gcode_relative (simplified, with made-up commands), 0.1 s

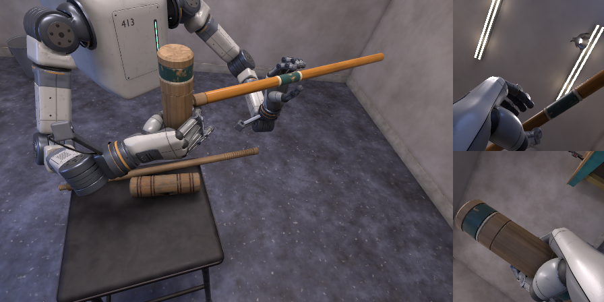R 397 -103 965, -27 93 25, 96 24 15, 4, tips 16 37 121, 21 63 123, 4 47 122, -12 55 121, -28 90 109. L 485 160 967, 71 -23 67, 64 -19 -75, 35, tips 16 -24 124, 21 -72 125, 4 -75 125, -12 -73 122, -28 -75 109. Camera 671 -355 1245, -38 56 -73, 75 66 12

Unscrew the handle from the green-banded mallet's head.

T1 G91 G1 X0.0 Y0.0 Z0.0 A0.0 B0.0 C0.0 S0.0
T2 G91 G1 X4.8 Y-2.3 Z4.4 A0.0 B0.0 C-0.5 S29.9
T2 M100 (thumb) -1.6 8.5 1.7
T2 M100 (index) 0.0 -5.1 1.7
T2 M100 (middle) 0.0 -2.1 0.7
